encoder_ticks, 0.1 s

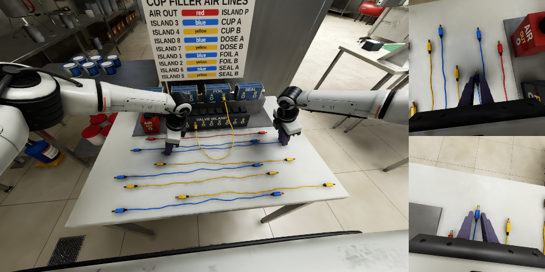R joints 90 49 -114 83 -104 78 -53, 511 -417 856, 1 -34 -94, -100 -2 0, 24. L joints 94 7 -121 74 -85 80 -24, 501 122 859, 0 34 -94, 100 1 0, 15. Torso joints 402. Base. Head -5 50. Camera 147 -7 1366, 64 -6 -77, -9 -100 0
3072,2605,752,2991,863,2933,1449,24,3119,2130,672,2888,1077,2958,1771,15,402,0,0,2048,1987,2617

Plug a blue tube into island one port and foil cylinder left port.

3072,2605,752,2991,863,2933,1448,0,3119,2129,671,2889,1076,2959,1771,0,402,0,0,2048,1986,2617
